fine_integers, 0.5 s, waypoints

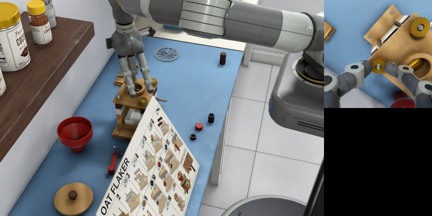R 649 28 171, -1 1 -100, -71 70 1, 18, tips 0 -21 175, 30 124 158, 0 20 178, -30 126 155. Base. Camera 89 1090 1098, 28 -68 -67, -93 -38 -1
64888,2831,17073,12143,-28954,-190,1810,0,-2114,17498,3034,12412,15751,0,2026,17772,-3034,12640,15541,0,0,0

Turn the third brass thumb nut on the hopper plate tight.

64893,2718,17014,11990,-29000,-205,2282,0,-2446,17505,3034,12426,15687,0,2313,17788,-3034,12634,15553,0,0,0
